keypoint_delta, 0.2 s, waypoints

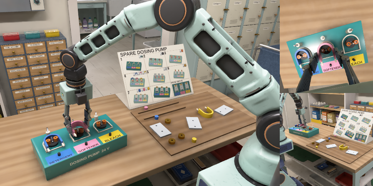R -217 518 718, -8 99 11, 81 0 58, 57. Base. Camera 635, 1 46 89, 100 -3 0

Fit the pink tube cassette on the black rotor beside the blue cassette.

R501509500507499506491499495 B500500500
